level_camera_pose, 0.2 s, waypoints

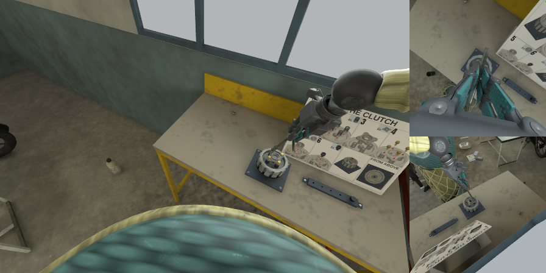R 304 447 381, -9 95 29, 97 15 -18, 8. Base. Camera 729, 0 77 63, 100 0 0
R576612345491595529597515482008 B500500500

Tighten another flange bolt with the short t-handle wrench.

R576612346491595529599513489000
